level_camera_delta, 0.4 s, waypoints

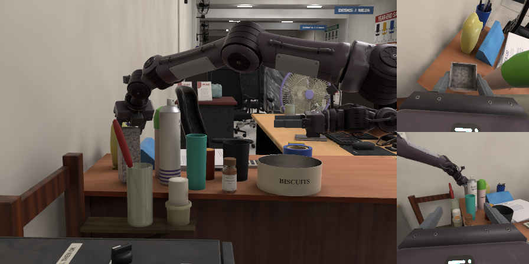R 228 154 1178, -98 3 19, 19 0 98, 100. L -219 206 1312, -28 74 62, 91 -1 42, 60. Camera 376, 0 16 99, 100 -1 0

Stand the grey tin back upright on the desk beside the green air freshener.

R500500500500500500500 L501511500500500500490
